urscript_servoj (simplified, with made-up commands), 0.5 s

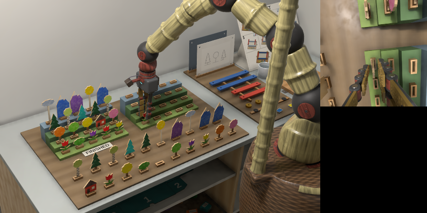R joints -40 35 21 85 0 39 114, 520 410 71, 0 0 -100, 96 27 0, 20. Torso joints 257. Base. Camera -1031 849 1155, 80 -26 -55, -28 -96 4
servoj([-0.6975, 0.6030, 0.3679, 1.4768, -0.0010, 0.6858, 1.9975])
rq_move(216)
set_torso([0.257])
set_base([0.000, 0.000, 0.0000])

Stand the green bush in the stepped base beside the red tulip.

servoj([-0.7373, 0.5176, 0.3425, 1.5095, 0.0059, 0.7633, 2.0202])
rq_move(197)
